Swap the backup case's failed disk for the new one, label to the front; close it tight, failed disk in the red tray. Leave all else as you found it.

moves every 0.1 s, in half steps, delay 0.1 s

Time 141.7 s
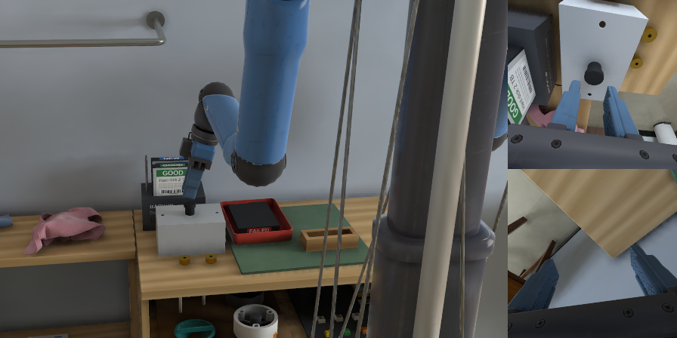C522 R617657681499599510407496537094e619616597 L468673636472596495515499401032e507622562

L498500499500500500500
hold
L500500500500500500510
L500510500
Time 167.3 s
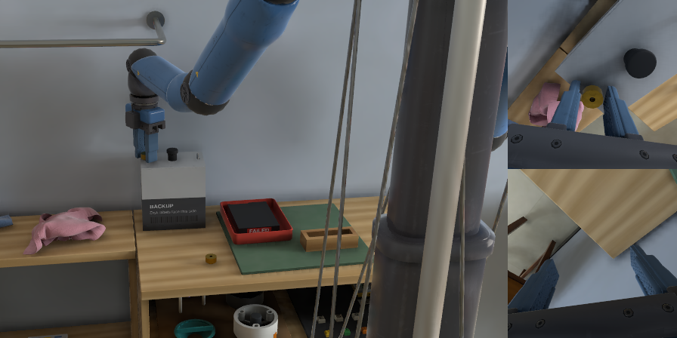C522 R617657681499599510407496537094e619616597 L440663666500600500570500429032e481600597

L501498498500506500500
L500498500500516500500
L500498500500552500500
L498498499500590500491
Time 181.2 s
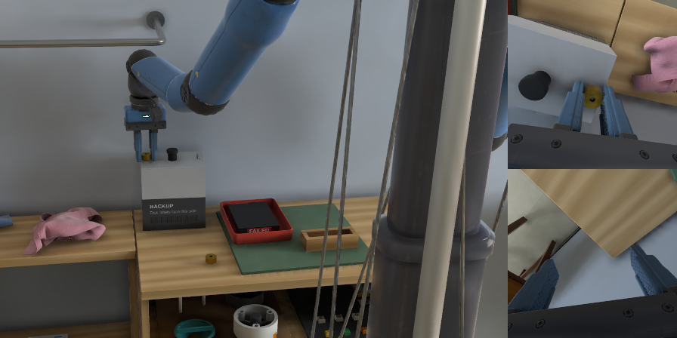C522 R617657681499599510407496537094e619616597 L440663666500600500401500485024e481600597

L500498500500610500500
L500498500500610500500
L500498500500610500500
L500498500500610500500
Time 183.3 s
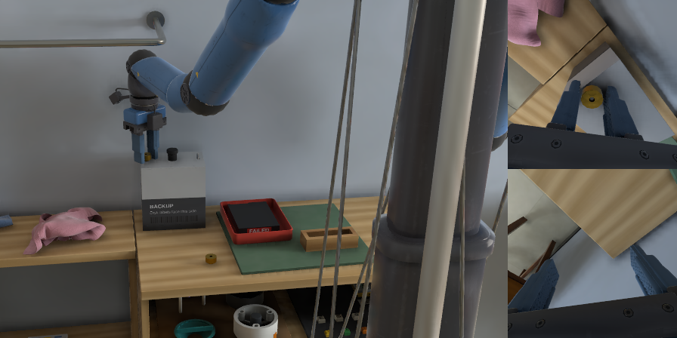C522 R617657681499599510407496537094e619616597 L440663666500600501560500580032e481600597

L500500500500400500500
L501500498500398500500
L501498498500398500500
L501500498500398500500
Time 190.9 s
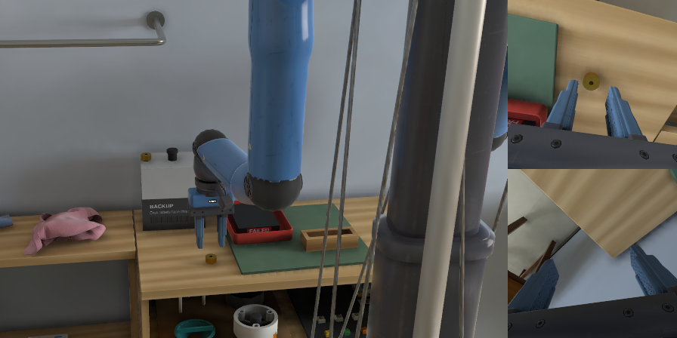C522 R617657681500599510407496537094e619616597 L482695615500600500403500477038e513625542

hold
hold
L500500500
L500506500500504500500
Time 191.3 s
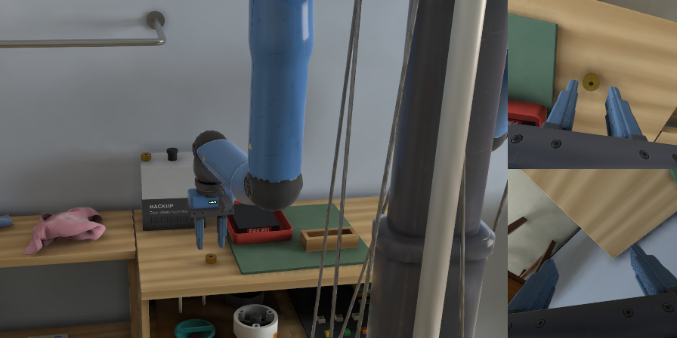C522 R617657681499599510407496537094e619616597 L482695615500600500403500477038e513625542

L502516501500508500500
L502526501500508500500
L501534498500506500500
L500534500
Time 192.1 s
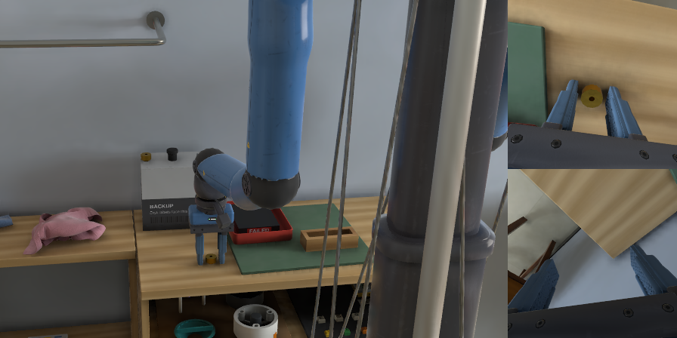C522 R617657681499599510407496537094e619616597 L482705615500600500401500483038e512625544

hold
L501500498500500500474
hold
hold
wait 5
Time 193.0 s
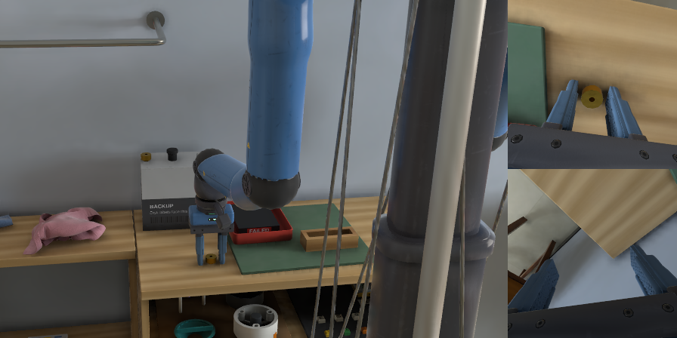C522 R617657681499599510407496537094e619616597 L482705615500600500401500483034e512625544

hold
hold
L500490500500498500500
L500474500500492500500
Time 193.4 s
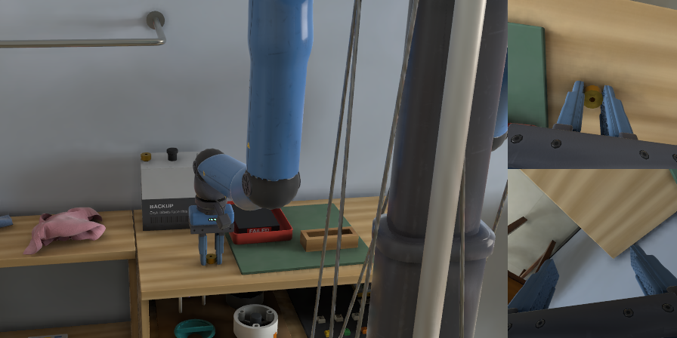C522 R617657681499599510407496537094e619616597 L482705615500600500401500483024e512625544

L499450506500474500500
L496426516500446500500
L491412532500428500500
L486414549500424500500
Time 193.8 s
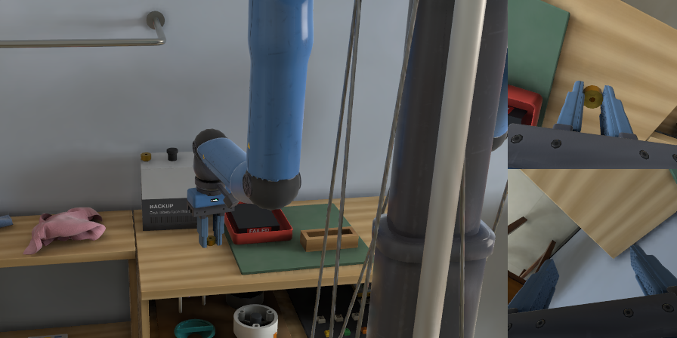C522 R617657681499599510407496537094e619616597 L482692618500600501411500455024e513625543

L483420559498424499500
L481422563498424499500
L483422564500424500500
L484422562500424500500
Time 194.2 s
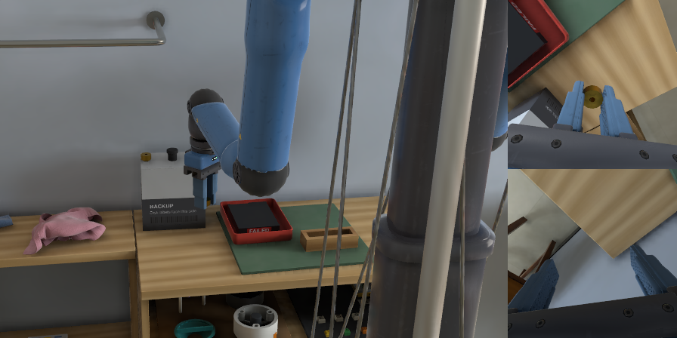C522 R617657681500599510407496537094e619616597 L478674631500600500451500413024e508624555

L483424564500422500500
L481430572502420501500
L483444580502418501500
L482460589500416500500
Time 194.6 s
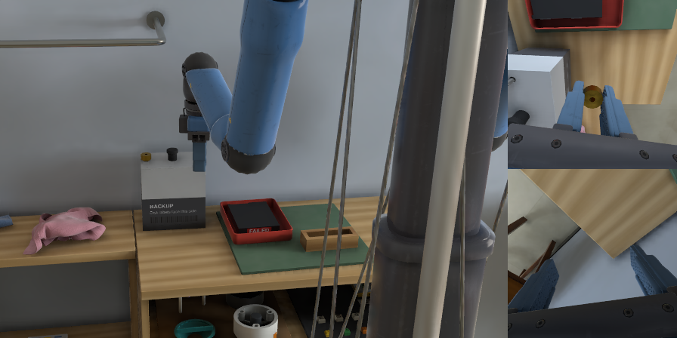C522 R617657681499599510407496536094e619616597 L474658646500600500509500400024e502620571

L483476591500422500500
L484490590502428501500
L489504569502440501500
L496516537503458499500
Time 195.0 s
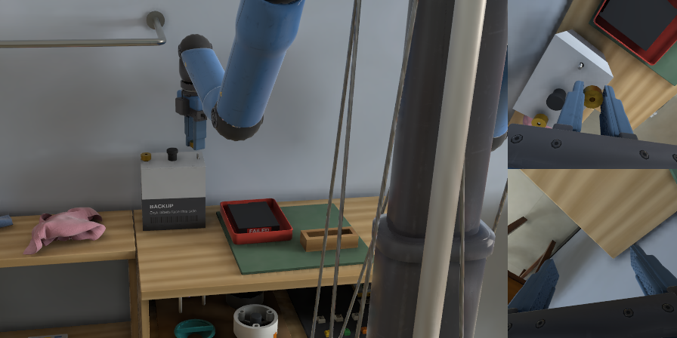C522 R617657682500599510407496537094e619616597 L470654666500600499562499422024e496610590

L499516513503476499500
L499508502502490501500
hold
hold
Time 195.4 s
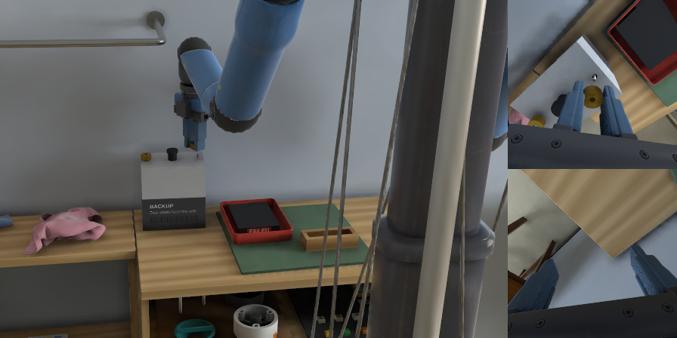C522 R617657681499599510407496537094e619616597 L470656669500600500574500433024e495607594

hold
L508504507
L514510512
L510518510
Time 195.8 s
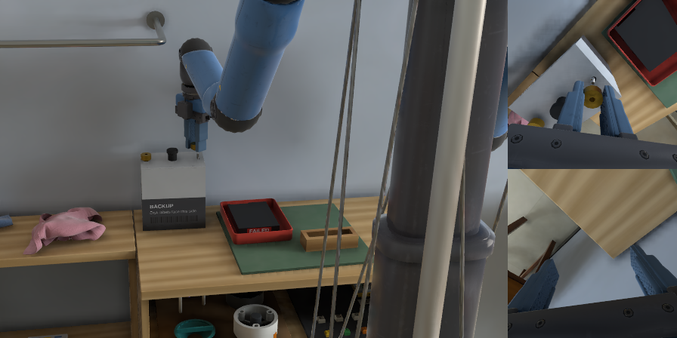C522 R617657681500599510407496537094e619616597 L471657670500600500574500433024e496607594

L504524505
L500522500
L501518498500508500500
L501510498500548500500
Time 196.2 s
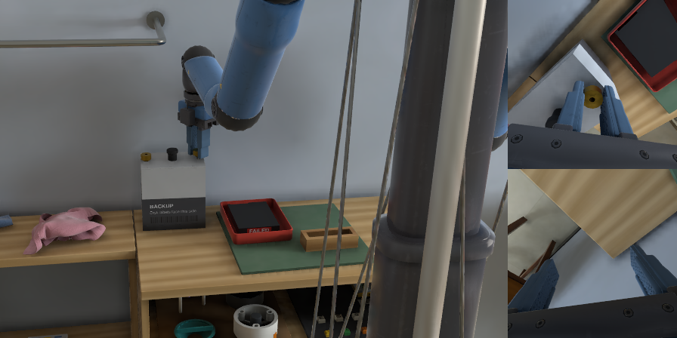C522 R617657681499599510407496537094e619616597 L471662671500600500573500432024e496607595

L501504498500590500500
L501504498500610500500
L501504498498614499500
L501504498498614499500
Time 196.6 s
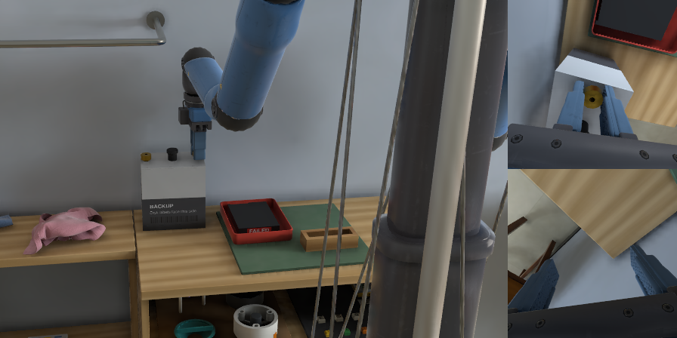C522 R617657681499599510407496536094e619616597 L471662671500600500515500401024e496607595

L501504498500616500500
L501504498500616500500
L501504498498614499500
L501504498500614500500
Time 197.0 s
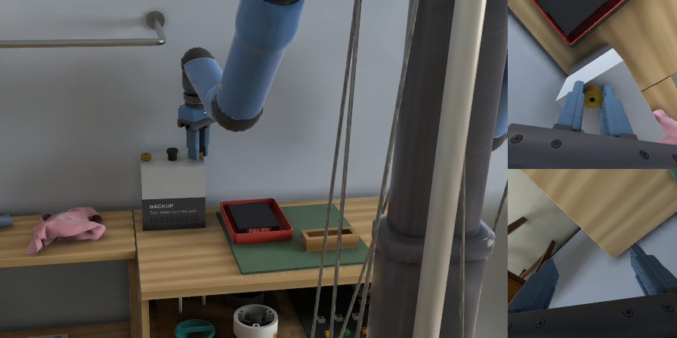C522 R617657681499599510407496536094e619616597 L471662671500600501434500425024e496607594

L501504498500616500500
L501504498499614502500
L501504498499614502500
L501504498499616502500
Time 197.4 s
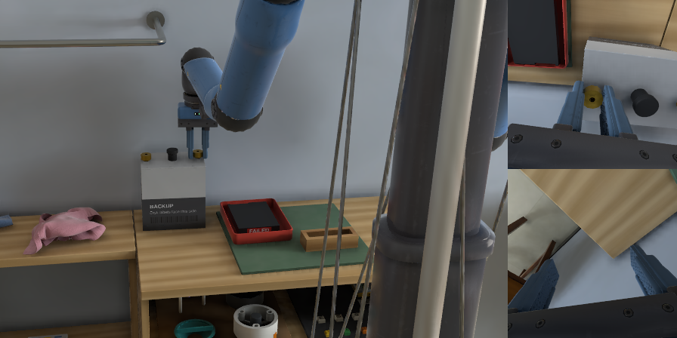C522 R617657681499599510407496537094e619616597 L471663671500600501400500502024e496607594

L501504498500616500500
L501504498499614502500
L501504498499616502500
L501504498500614500500
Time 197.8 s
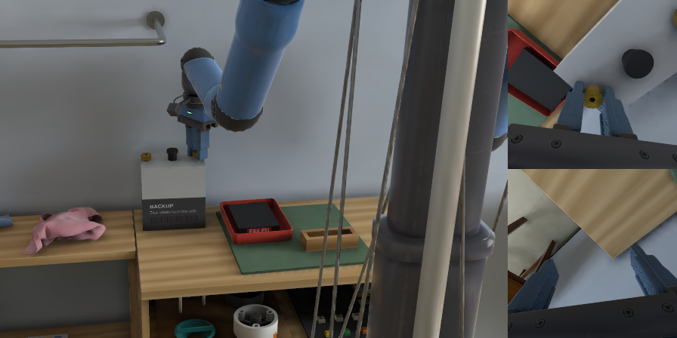C522 R617657681499599510407496537094e619616597 L471663671500600501438499578024e496607594

L501504498500614500500
L501504498499616502500
L501504498499614502500
L501504498500614500500
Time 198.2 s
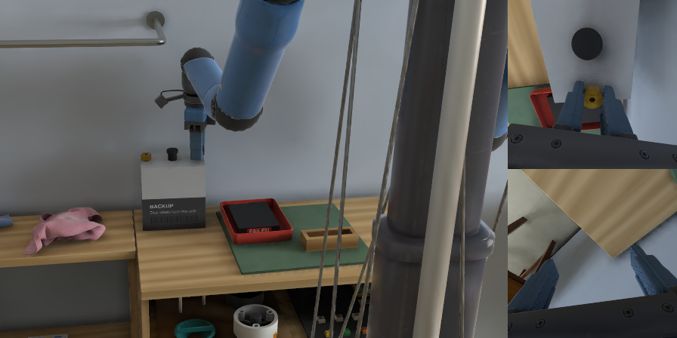C522 R617657681499599510407496537094e619616597 L471663671500600500520500598024e496607595

L501504498500608500500
L501504498500568500500
hold
hold
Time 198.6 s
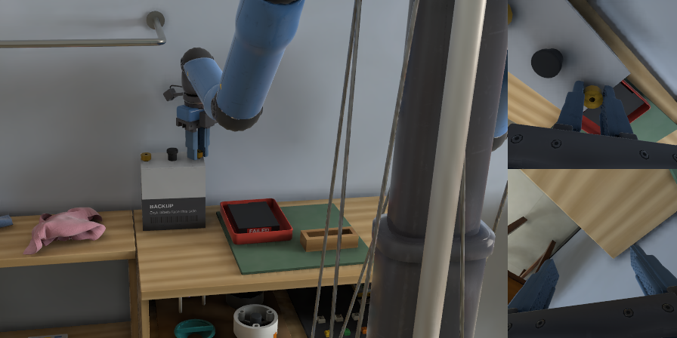C522 R617657681499599510407496537094e619616597 L471663671500600501573500568024e496607595

hold
L501502498498500499510
L501500498498498499508
L501498498500496500500
L501498498500486500500
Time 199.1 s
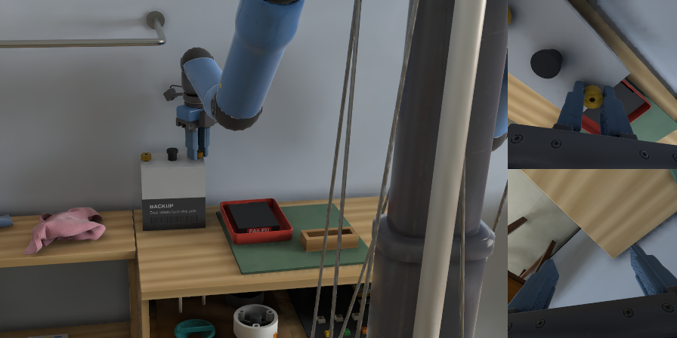C522 R617657681499599510407496537094e619616597 L471663671500600500573500569024e496607595

L501498498500448500500
L501498498500408500500
L500500500500392500500
L500500500500390500500
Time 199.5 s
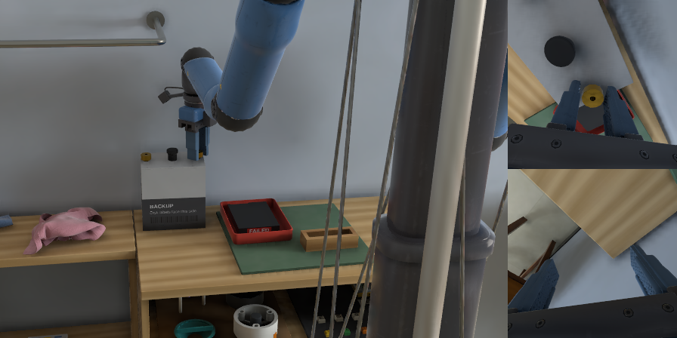C522 R617657681499599510407496537094e619616597 L471662671500600500541500591032e496607594

L500500500500390500500
L500500500500390500500
L500500500500390500500
L500498500500388500500
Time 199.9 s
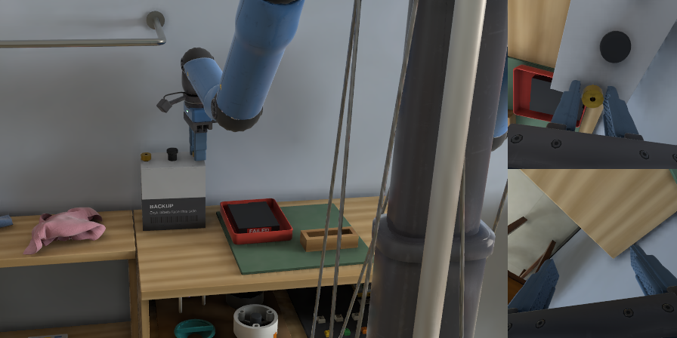C522 R617657681499599510407496537094e619616597 L471663671500600500459500591032e496607594

L501498498500390500500
L501500498500390500500
L500500500500390500500
L500500500500390500500
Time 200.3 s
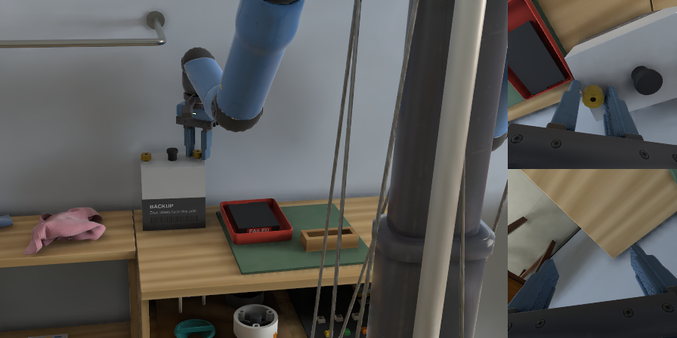C522 R617657681499599510407496537094e619616597 L471663671500600500404500529032e496607594

L500500500500390500500
L500500500500388500500
L500498500500388500500
L500498500500390500500
